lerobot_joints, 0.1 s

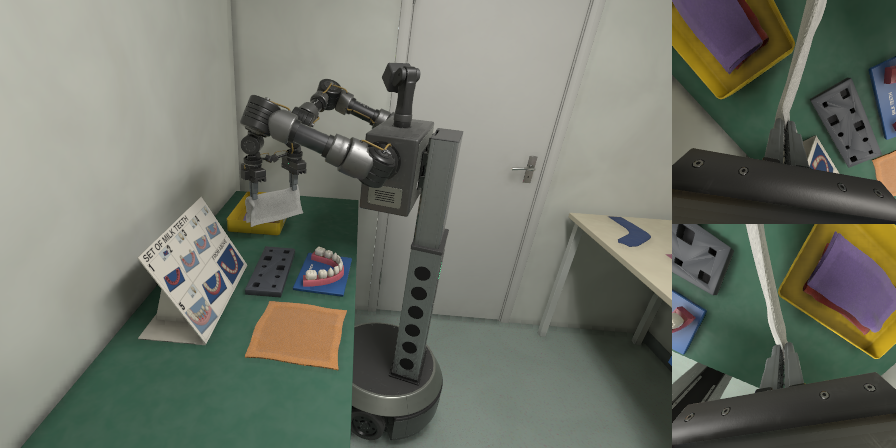R joints 113 -4 -108 97 -69 19 129, 468 18 1011, 3 -1 -100, 88 -47 3, 4. L joints 114 21 -118 96 -67 20 45, 556 184 1011, 2 -2 -100, -88 48 -3, 4. Torso joints 741. Base. Camera -221 1431 1588, 30 -85 -43, -93 -35 6
{"right_j1.pos": 113.0, "right_j2.pos": -3.8, "right_j3.pos": -108.2, "right_j4.pos": 97.1, "right_j5.pos": -68.7, "right_j6.pos": 19.1, "right_j7.pos": 128.7, "right_grip.pos": 4, "left_j1.pos": 114.1, "left_j2.pos": 20.8, "left_j3.pos": -118.4, "left_j4.pos": 95.8, "left_j5.pos": -67.4, "left_j6.pos": 19.5, "left_j7.pos": 45.2, "left_grip.pos": 4, "t1.pos": 740.5, "forward.pos": 0.0, "left.pos": 0.0, "turn_left.pos": 0.0}

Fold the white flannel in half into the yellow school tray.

{"right_j1.pos": 113.9, "right_j2.pos": -1.9, "right_j3.pos": -111.7, "right_j4.pos": 94.4, "right_j5.pos": -68.1, "right_j6.pos": 18.2, "right_j7.pos": 117.0, "right_grip.pos": 2, "left_j1.pos": 113.0, "left_j2.pos": 19.6, "left_j3.pos": -116.8, "left_j4.pos": 93.9, "left_j5.pos": -66.9, "left_j6.pos": 16.8, "left_j7.pos": 52.2, "left_grip.pos": 2, "t1.pos": 740.5, "forward.pos": 0.0, "left.pos": 0.0, "turn_left.pos": 0.0}
